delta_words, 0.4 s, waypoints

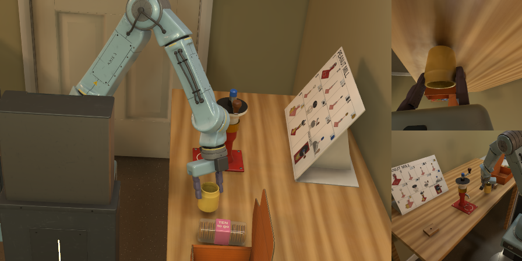R 135 993 1286, 18 93 -33, 87 1 49, 55. Camera 1064, 4 53 84, 100 -7 0

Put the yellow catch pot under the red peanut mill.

R left 36 up 8 away 96 ccw 29 close 9
